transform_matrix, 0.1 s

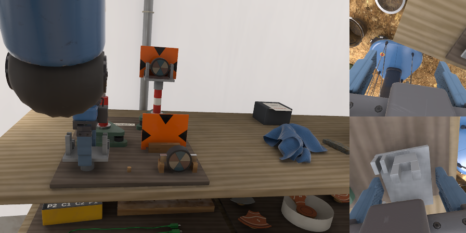R 507 -292 53, -1 0 -100, -98 22 1, 84. L 530 -45 226, 0 0 -100, 0 -100 0, 94. Base. Camera -124 -232 348, 87 -39 -30, -38 -92 8
right matrix: -0.220 -0.975 -0.006 0.507 -0.975 0.220 0.004 -0.292 -0.002 0.007 -1.000 0.053; gripper: 0.084
left matrix: 1.000 0.000 0.000 0.530 0.000 -1.000 0.000 -0.045 0.000 0.000 -1.000 0.226; gripper: 0.094
base: 0.000 0.000 0.000

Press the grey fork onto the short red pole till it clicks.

right matrix: -0.220 -0.975 -0.003 0.506 -0.975 0.220 0.003 -0.291 -0.003 0.004 -1.000 0.043; gripper: 0.057
left matrix: 1.000 0.000 0.000 0.530 0.000 -1.000 0.000 -0.046 0.000 0.000 -1.000 0.226
